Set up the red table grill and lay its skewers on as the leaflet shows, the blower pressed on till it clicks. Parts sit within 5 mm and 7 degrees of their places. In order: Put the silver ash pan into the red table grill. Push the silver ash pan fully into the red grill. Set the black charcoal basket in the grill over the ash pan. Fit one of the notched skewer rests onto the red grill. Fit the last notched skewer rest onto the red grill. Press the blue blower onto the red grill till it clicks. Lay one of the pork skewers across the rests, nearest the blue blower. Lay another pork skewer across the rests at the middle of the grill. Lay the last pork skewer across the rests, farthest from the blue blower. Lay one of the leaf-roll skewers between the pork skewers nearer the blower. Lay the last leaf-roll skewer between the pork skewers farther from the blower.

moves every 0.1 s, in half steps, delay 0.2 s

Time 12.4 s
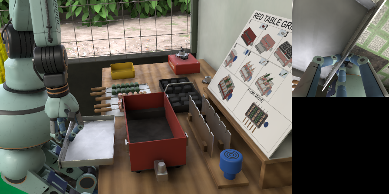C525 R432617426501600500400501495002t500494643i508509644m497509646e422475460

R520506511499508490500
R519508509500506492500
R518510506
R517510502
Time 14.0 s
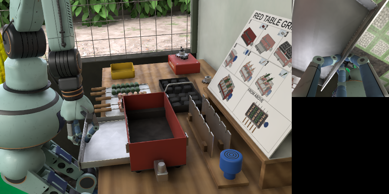C525 R443621428506600500401506490002t500493643i508509644m497508646e427478459

R506496498502498499500
R502496499
hold
hold
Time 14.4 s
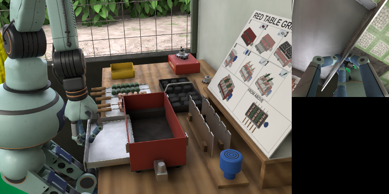C525 R446621428506600501401506489002t500493643i508509644m497509646e428478459

R516498504t499530477i470469460m533465450
R529498507499500496500t499526482i475471468m529466459
R538500509500500492500t499521487i481473476m524467468
R539500508502500485500t499516491i486475482m519471476
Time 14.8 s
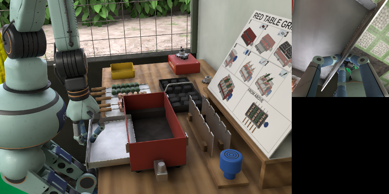C525 R448621428506600501401506489002t500493643i508508644m497508646e429479459

R543500507504500478500t499511495i491480488m515476482
R543498507503500474500t499508497i494484492m511480487
R539498506503500474500t499507498i496487494m510482489
R533500506503500479500t499506498i496491496m509491493
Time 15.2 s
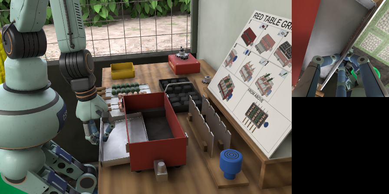C525 R457621430517599502402517490003t500491644i509507645m496507646e431480460

R519500503503498487500t500503499i498497499m503496498
Rt500501499i499501500m500501500
Rt500498499i501502500m498502500
Rt500496498i503502499m496502499
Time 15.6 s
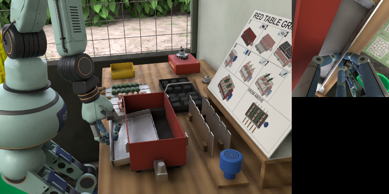C525 R463622431528596504405528490006t500489646i511507646m495507647e432481458

Rt500490500i507504500m488505499
Rt500493501i509504500m486504499
Rt500495502i506503501m489502500
R500496500i501500500m497500500
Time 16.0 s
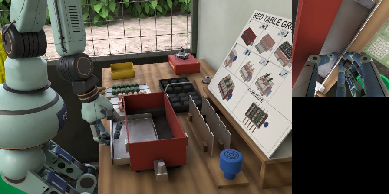C525 R463621431529596504405529489021t500482645i517510646m487511646e431481458

R499482498i498499501
R496468499t500505500i496498500m504498500
R481464497i495497501m505497501
R465466493t500505500i500499500m503498501
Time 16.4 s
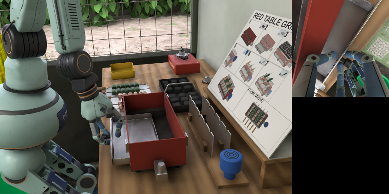C525 R463619430529596504405529489028t500479647i519511646m481512646e430480459

R445478490t500503500i501501500m504497500
R430492488i497498499m502498499
R445516490t500504498i491495497m506496497
R472536495t500501500i496498500m502499500
